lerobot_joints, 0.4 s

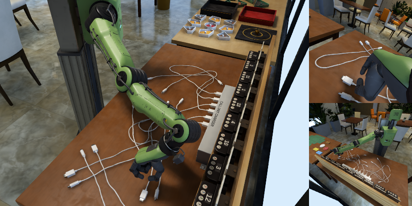R joints 50 59 28 -114 141, 282 -728 849, -4 -26 -97, -97 24 -3, 3, tips 17 33 107, 18 60 108, 6 43 74, -10 40 66. Torso joints 588. Base. Camera 312 -1152 1536, -1 76 -65, 100 2 1
{"j1.pos": 50.2, "j2.pos": 59.2, "j3.pos": 27.7, "j4.pos": -113.8, "j5.pos": 141.3, "grip.pos": 3, "thumb_x.pos": 17.5, "thumb_y.pos": 33.4, "thumb_z.pos": 106.8, "index_x.pos": 18.3, "index_y.pos": 60.4, "index_z.pos": 107.8, "middle_x.pos": 6.1, "middle_y.pos": 43.0, "middle_z.pos": 74.1, "ring_x.pos": -9.9, "ring_y.pos": 40.2, "ring_z.pos": 65.5, "t1.pos": 588.3, "forward.pos": 0.0, "left.pos": 0.0, "turn_left.pos": 0.0}

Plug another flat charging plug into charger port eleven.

{"j1.pos": 49.2, "j2.pos": 58.9, "j3.pos": 28.2, "j4.pos": -113.7, "j5.pos": 141.9, "grip.pos": 3, "thumb_x.pos": 17.7, "thumb_y.pos": 34.2, "thumb_z.pos": 106.1, "index_x.pos": 17.5, "index_y.pos": 60.0, "index_z.pos": 108.1, "middle_x.pos": 6.0, "middle_y.pos": 43.2, "middle_z.pos": 74.3, "ring_x.pos": -9.8, "ring_y.pos": 40.2, "ring_z.pos": 65.6, "t1.pos": 588.3, "forward.pos": 0.0, "left.pos": 0.0, "turn_left.pos": 0.0}
